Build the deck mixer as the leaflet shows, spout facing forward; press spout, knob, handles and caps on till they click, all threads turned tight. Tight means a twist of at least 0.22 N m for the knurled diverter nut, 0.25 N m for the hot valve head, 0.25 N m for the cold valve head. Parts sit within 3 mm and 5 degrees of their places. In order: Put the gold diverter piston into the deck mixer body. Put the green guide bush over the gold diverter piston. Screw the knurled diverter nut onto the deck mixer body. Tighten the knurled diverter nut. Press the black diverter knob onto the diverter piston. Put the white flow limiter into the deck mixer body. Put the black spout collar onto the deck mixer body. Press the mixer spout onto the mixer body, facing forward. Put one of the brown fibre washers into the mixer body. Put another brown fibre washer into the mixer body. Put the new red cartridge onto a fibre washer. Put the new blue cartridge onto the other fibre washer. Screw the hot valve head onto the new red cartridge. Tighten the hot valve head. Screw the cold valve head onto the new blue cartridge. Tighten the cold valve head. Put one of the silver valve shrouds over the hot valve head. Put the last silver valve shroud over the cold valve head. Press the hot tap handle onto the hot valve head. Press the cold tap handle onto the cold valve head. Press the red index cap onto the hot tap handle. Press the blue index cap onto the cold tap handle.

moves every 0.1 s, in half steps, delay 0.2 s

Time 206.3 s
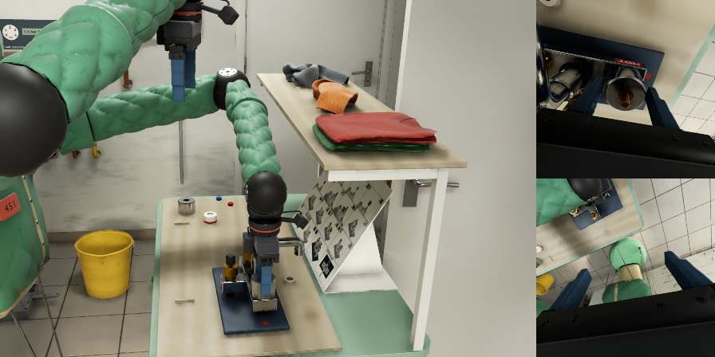C520 R463558515500600500496500400110e428540401 L502667533500600500514500401063e474582653

L497480503
L498462501
L498448501
L491440504498500499505
L464436515e486474519
L439440532e477468535
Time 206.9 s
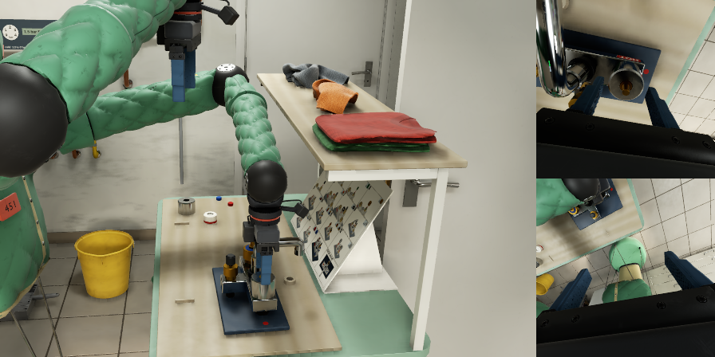C520 R463558515500600500496500400110e428540401 L502659533500600500514500401063e474579654

L426456566e463480568
L426478597e452498592
L435496616e442510606
L445508617
L448516620
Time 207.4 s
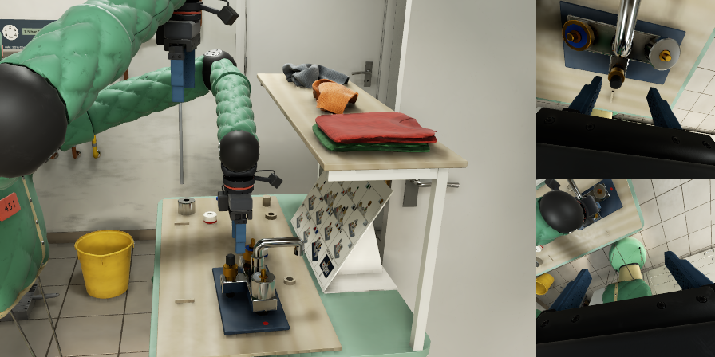C520 R463558515500600500496500400110e428540401 L486649549501600500514499401068e465572669

L452518621e423528607
L454520620
L454522620
L454526620
L458526621e393542594
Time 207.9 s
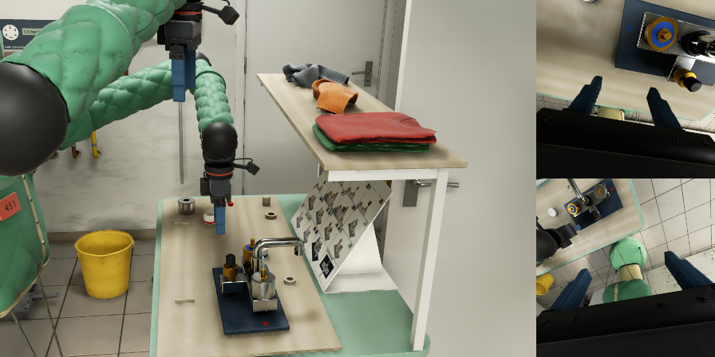C520 R463558516500600500496500400110e428540401 L474654580500600499514499401068e444578698

L461526618e390540582
L461526618e384544576
L459526619
L459526619
L461526618
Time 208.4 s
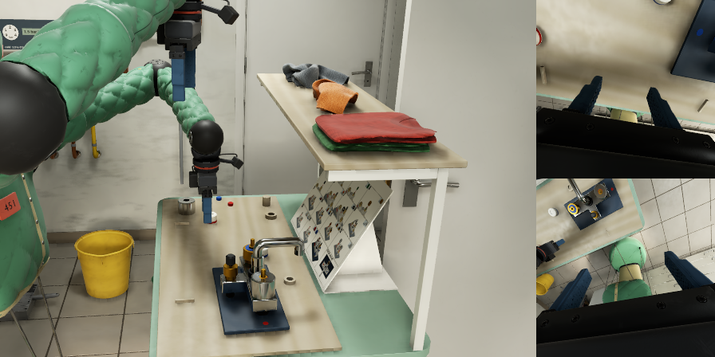C520 R463558516500600500496500400110e428540401 L464661612500600499514499401068e414589724

L464524617
L461524618
L461524620
L458522621
L460516615e372548504
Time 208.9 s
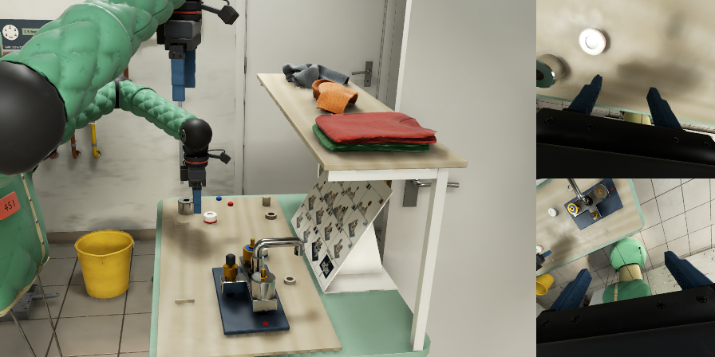C520 R463558516500600500496500400110e428540401 L454669644500600499514499401068e375604739

L461514612
L466510596
L471506571
L482500539
L494496515
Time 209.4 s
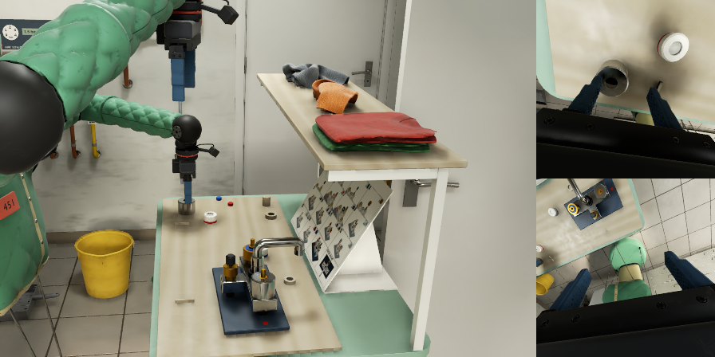C520 R463558516500600500496500400110e428540401 L444673673500600499514499401068e339617740

hold
hold
hold
hold
hold
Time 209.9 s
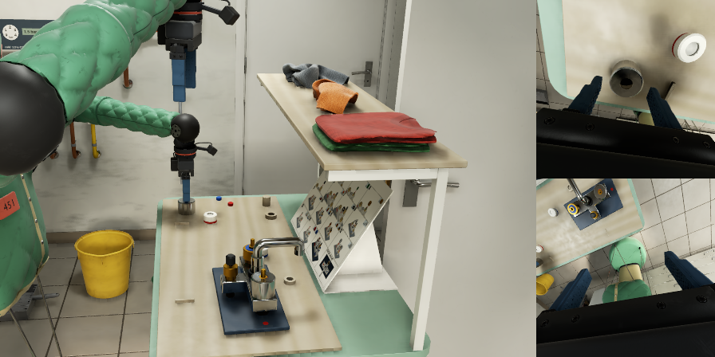C520 R463558516500600500496500400110e428541401 L443673676500600499514499401068e334618740

L499496496
L498494493
L498494493
hold
hold
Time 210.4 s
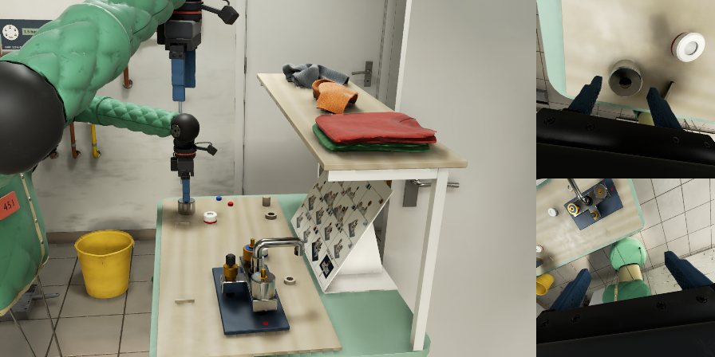C520 R463558516500600500496500400110e428540401 L443673676500600499514499401068e334618740

L496500499
L498514499
L498530499
L498538499
L498538499e510502501
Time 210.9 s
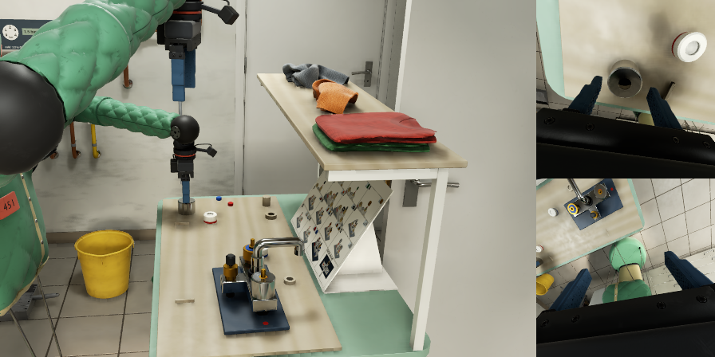C520 R463558516500600500496500400110e428540401 L443675675500600499514499401068e334618740

L499524498e515502500
L499510498
hold
hold
L498496499502500499481
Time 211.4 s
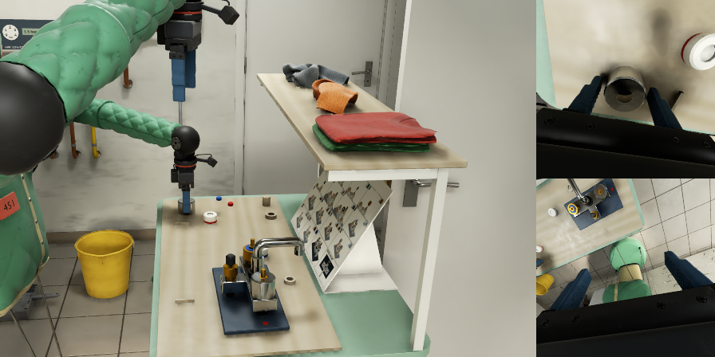C520 R463558516500600500496500400110e428541401 L443683676500600499514499401068e335618740

hold
L499498498500500500500
hold
hold
hold
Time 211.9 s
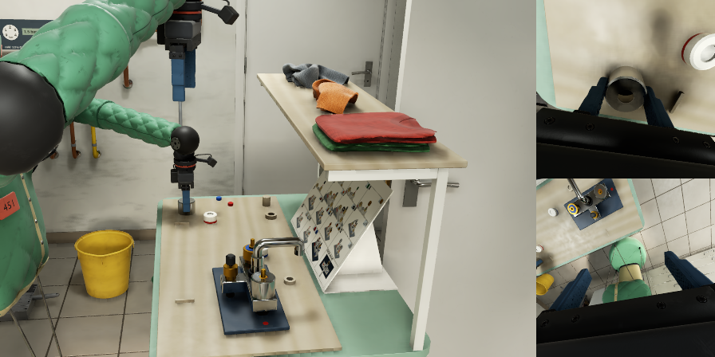C520 R463558516500600500496500400110e428541401 L443683676500600500514500401053e335618740

L498482499
L502466492
L515454463
L533450430
L547450403
L552450392
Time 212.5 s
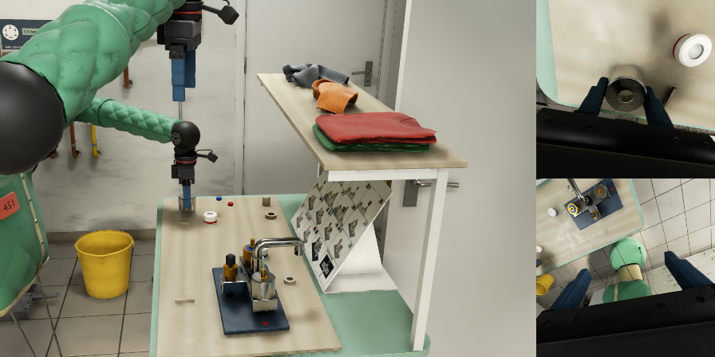C520 R463558516500600500496500400110e428541401 L444677673500600500514500401053e338617740

L551454390
L552454388e649446481
L552456388e652440472
L554458387e653436461
L554462389e648442452
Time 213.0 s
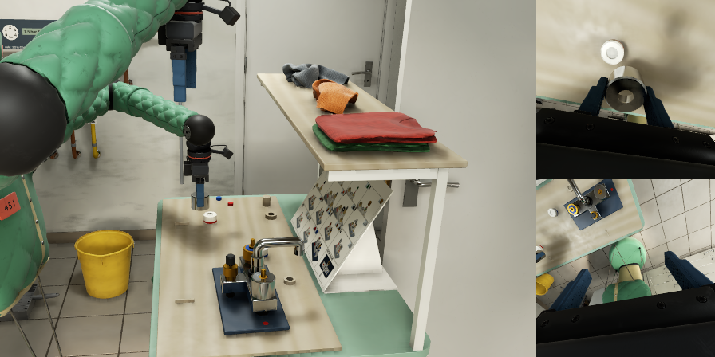C520 R463558516500600500496500400110e428540401 L459665643500600500514500401053e381601737

L554462389e642442442
L554462387e639442432
L554466389e630450426
L555468385e629456417
L552472386e619462414
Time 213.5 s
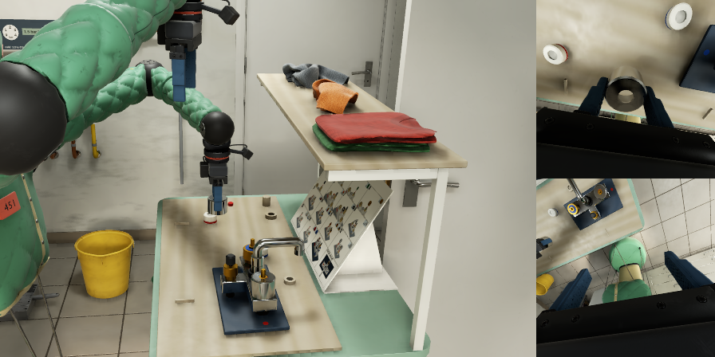C520 R463558516500600500496500400110e428540401 L472656617500600500514500401053e410589726

L552476386e612466408
L555480385e608470402
L554486389e600478402
L548492400e588490405
L535498423e565498427
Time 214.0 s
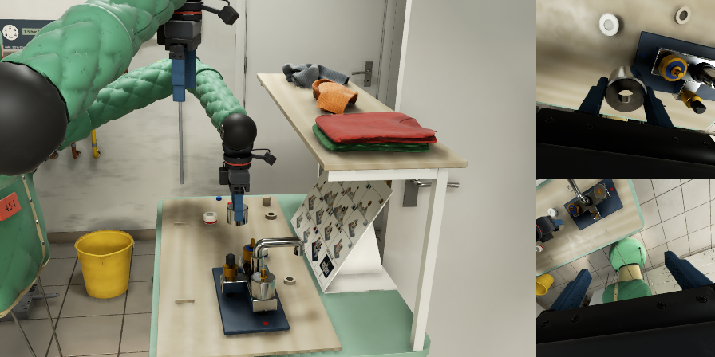C520 R463558516500600500496500400110e428540401 L487650587500600500514500401053e440578703

L520502454e538500455
L508500479e522508475
Le509506492
hold
hold
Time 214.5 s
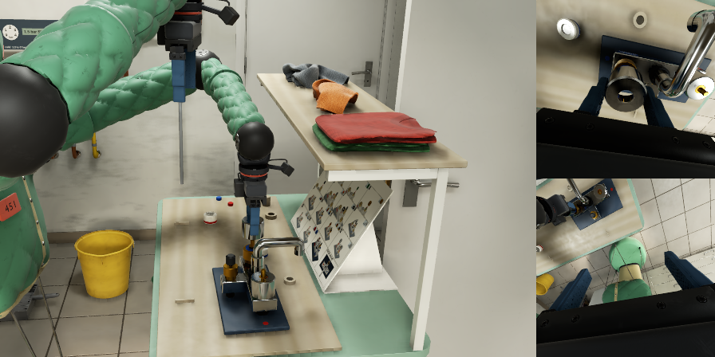C520 R463558516500600500496500400110e428540401 L495650570500600500514500401053e453575687

hold
hold
L498500501
hold
L498498501
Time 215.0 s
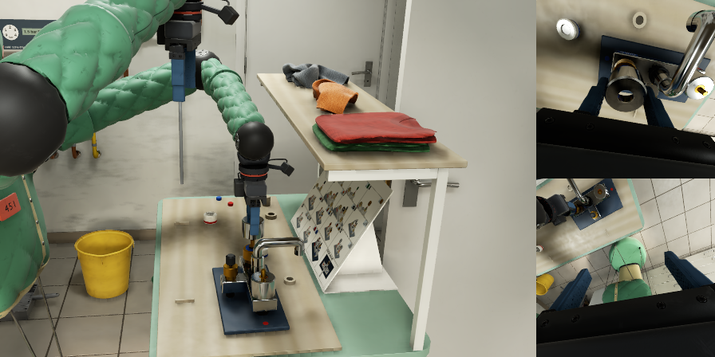C520 R463558516500600500496500400110e428540401 L495650570500600500514500401053e453575687

hold
hold
L498504499
L498512499
L498516499
L498514499
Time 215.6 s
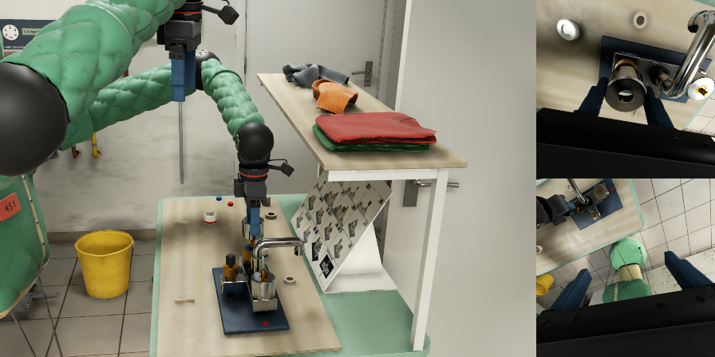C520 R463558516500600500496500400110e428540401 L495651570500600500514500401053e453576688

L498514499
L498516499
L498518499
L498518499
L498516499
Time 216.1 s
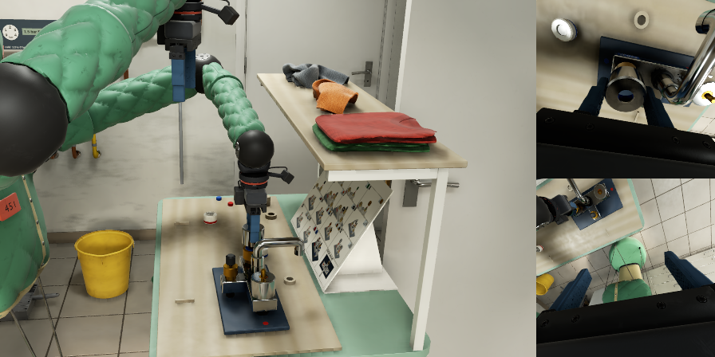C520 R463558516500600500496500400110e428540401 L495656570500600500514500401053e454578687

L498512499
L496514499
L496518499
L498522499
L500520500e508508494
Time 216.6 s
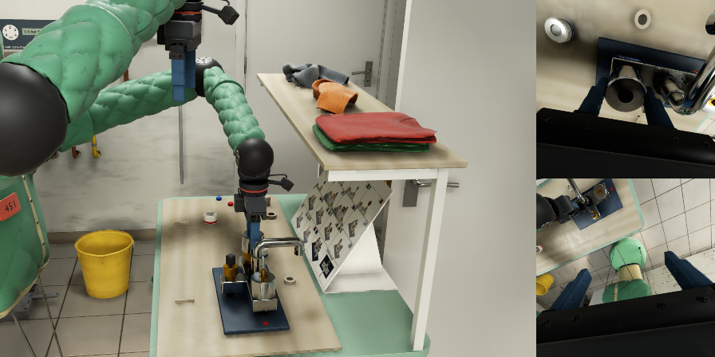C520 R463558516500600500496500400110e428540401 L495660570500600500514500401053e455581687

L498520499
L498518499
L498514499
L498506501
hold
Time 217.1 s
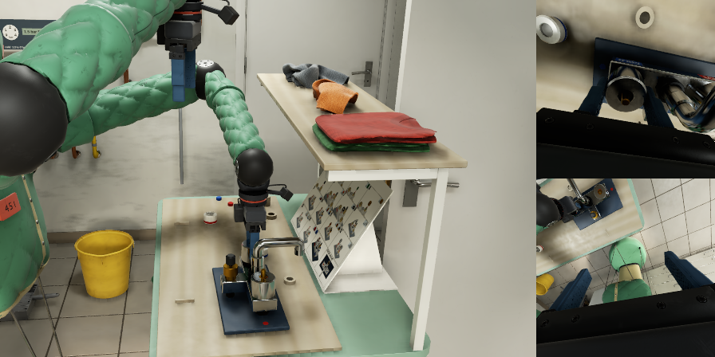C520 R463558516500600500496500400110e428540401 L495667570500600500514500401053e456583687

hold
hold
L498498499500500500511
hold
hold
hold
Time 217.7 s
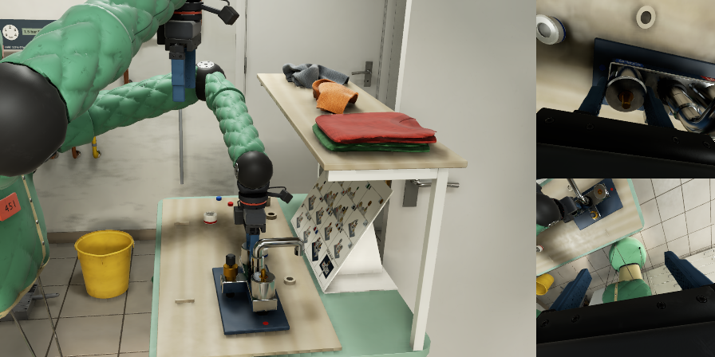C520 R463558516500600500496500400110e428540401 L495668570500600500514500401052e456583687

L498486499
L498468499
L498452499
L498440499
L490442520500500500490e483480514
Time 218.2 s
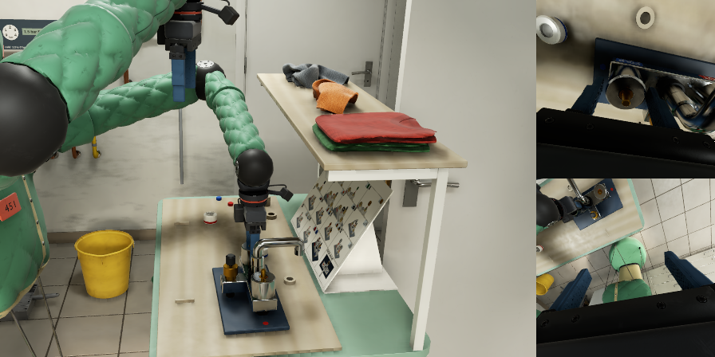C520 R463558516500600500496500400110e428540401 L496665570500600500514500401063e455582687

L475454555e460490545
L463474591e435504573
L457496612e421520585
L454514622e408532594
L454522620e406538587
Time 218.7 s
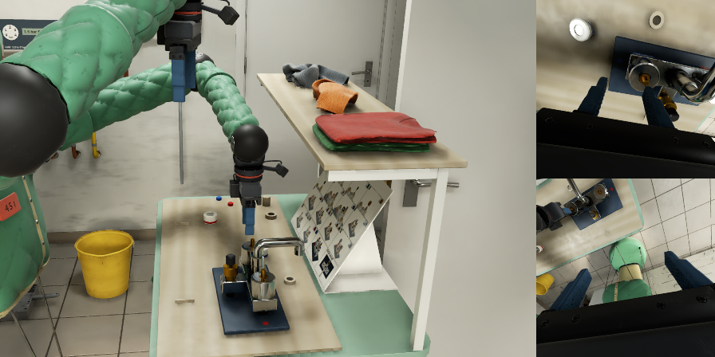C520 R463558516500600500496500400110e428540401 L491654580500600500514500401053e446578697

L455528618e401542581
L456530616e396544576
L454532616e392550570
L454532614e390546562
L453536618
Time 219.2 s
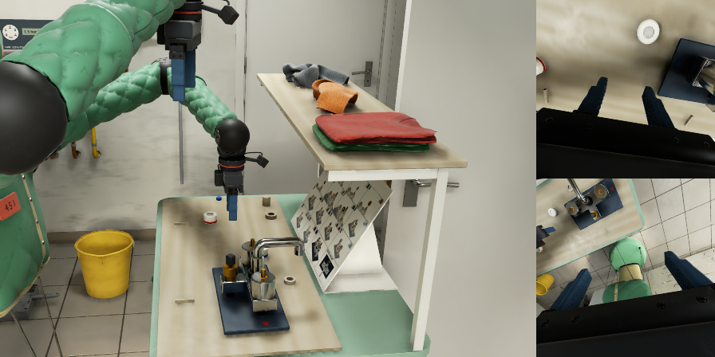C520 R463558516500600500496500400110e428540401 L480660613500600499514499401053e418588721

L453538618
L457538610
L458540607
L464534587
L474524561
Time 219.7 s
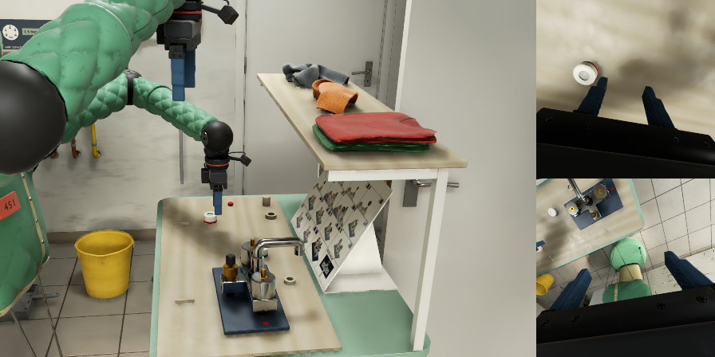C520 R463558516500600500496500400110e428540401 L469670643500600499514499401053e384602737

L487512532
L494504513
hold
hold
L499496498
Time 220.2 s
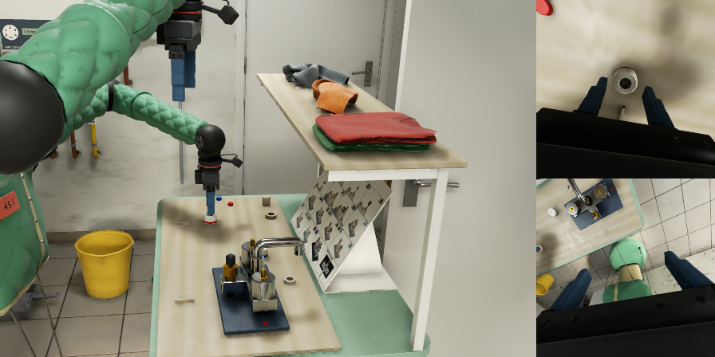C520 R463558516500600500496500400110e428540401 L463677658500600500514500401053e368607740

hold
hold
L499494496
hold
hold
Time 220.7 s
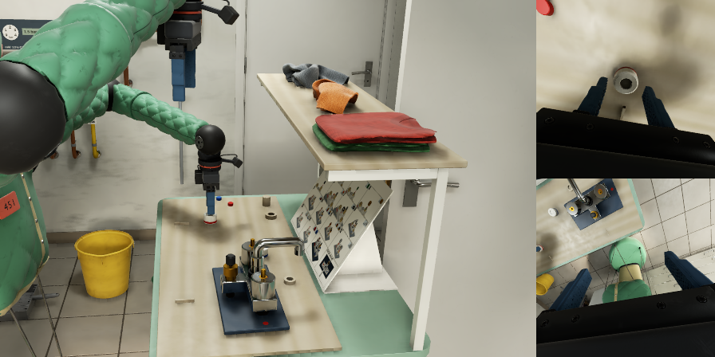C520 R463558516500600500496500400110e428540401 L463677658500600500514500401053e368607740

hold
L496512499
L496528499
L496536499
L498532499
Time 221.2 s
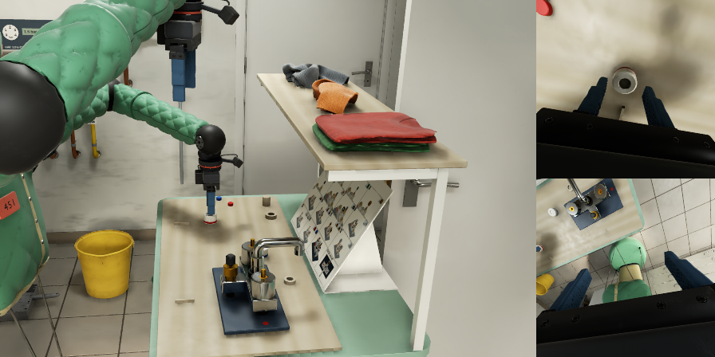C520 R463558516500600500496500400110e428540401 L463677658500600500514500401053e368607740

L498522499
L498510499
L499502498
hold
hold
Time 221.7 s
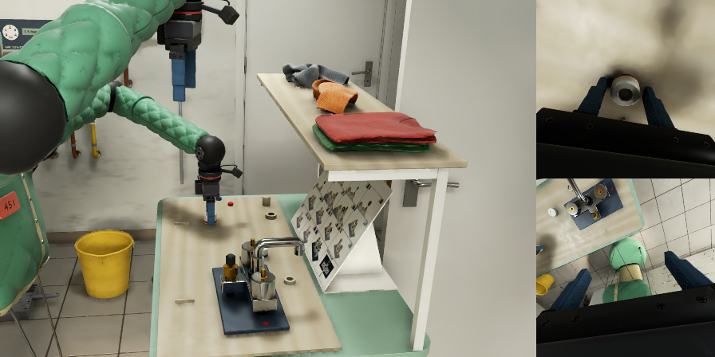C520 R463558516500600500496500400110e428540401 L463685658500600500514500401053e369608740

L498496499500500500476
hold
hold
hold
hold
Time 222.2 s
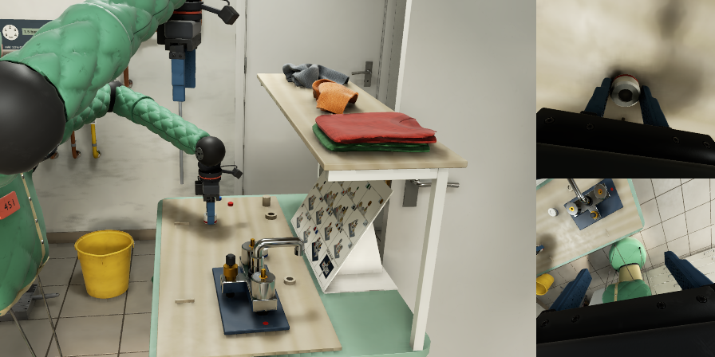C520 R463558516500600500496500400110e428540401 L463685658500600500514500401039e369608740

hold
L499480498
L500466492
L509464461
Re507504506 L520468425e590470485
L530464398
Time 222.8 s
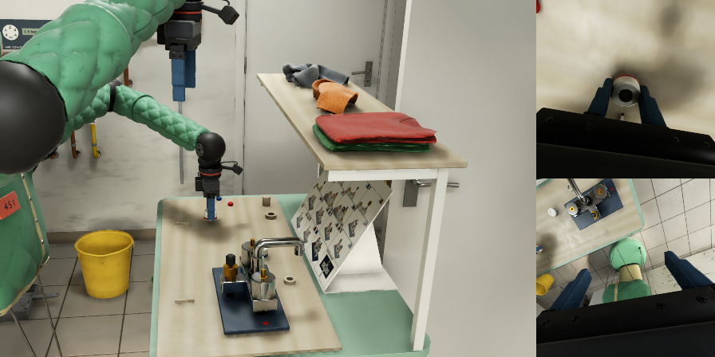C520 R463558516500600500496500400110e428540401 L464681657500600500514500401038e369608740

L535454389
L533452387
L531450388e622452452
L531446386e623450444
L533444387e621450435
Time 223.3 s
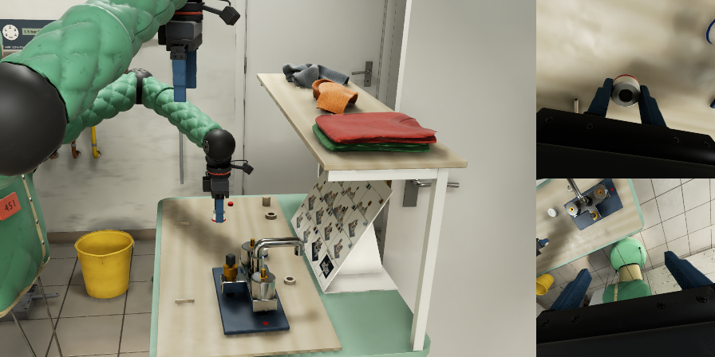C520 R464558516499600500496500400110e428540401 L472671630500600500514500401038e396598733

L533448389e614456429
L533446387e613456421
L533448387e605454418
L534448385
L534450385
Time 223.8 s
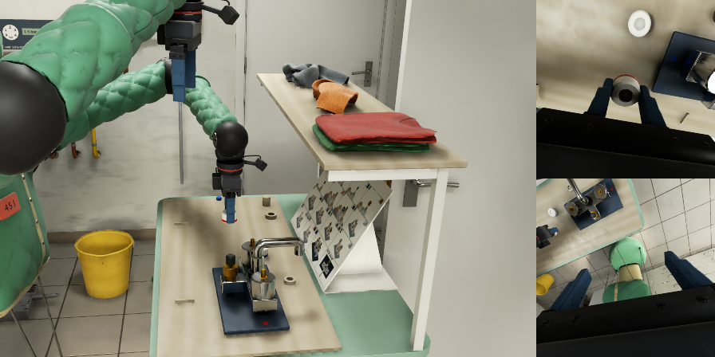C520 R463558516500600500496500400110e428540401 L481658601500600500514500401038e426585716

L534452385e591464402
L533456387e584464399
L534456385e578466396
L533460380
L534470383
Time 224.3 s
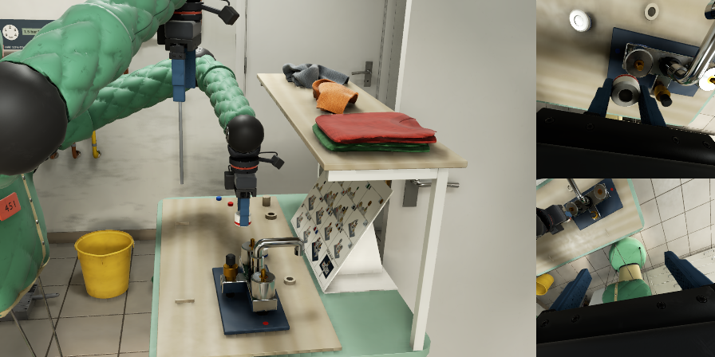C520 R463558516500600500496500400110e428540401 L490646571500600500514500401038e449574692

L535482379e570490383
L534498383
L528528404
L520554431
L511554464
